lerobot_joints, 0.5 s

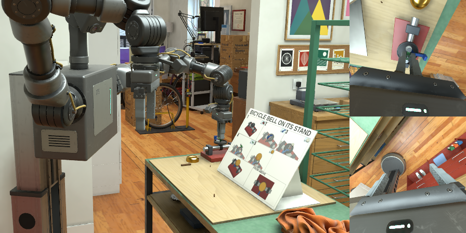R joints -4 141 23 118 -71 50 141, 368 -407 1253, 0 0 -100, 0 -100 0, 110. L joints 113 54 -127 83 -74 15 147, 528 516 974, -1 0 -100, -51 86 0, 11. Torso joints 751. Base. Camera 570 -1373 1477, -13 97 -22, 99 14 2
{"right_j1.pos": -4.3, "right_j2.pos": 141.1, "right_j3.pos": 23.2, "right_j4.pos": 118.3, "right_j5.pos": -70.8, "right_j6.pos": 50.2, "right_j7.pos": 140.6, "right_grip.pos": 100, "left_j1.pos": 112.8, "left_j2.pos": 54.2, "left_j3.pos": -127.0, "left_j4.pos": 82.5, "left_j5.pos": -74.0, "left_j6.pos": 15.4, "left_j7.pos": 146.9, "left_grip.pos": 10, "t1.pos": 751.2, "forward.pos": 0.0, "left.pos": 0.0, "turn_left.pos": 0.0}

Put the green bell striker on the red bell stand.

{"right_j1.pos": -4.3, "right_j2.pos": 141.2, "right_j3.pos": 23.3, "right_j4.pos": 118.2, "right_j5.pos": -70.7, "right_j6.pos": 50.2, "right_j7.pos": 140.6, "right_grip.pos": 100, "left_j1.pos": 111.6, "left_j2.pos": 54.2, "left_j3.pos": -126.9, "left_j4.pos": 82.2, "left_j5.pos": -73.0, "left_j6.pos": 14.9, "left_j7.pos": 146.9, "left_grip.pos": 0, "t1.pos": 751.3, "forward.pos": 0.1, "left.pos": 0.0, "turn_left.pos": 0.0}
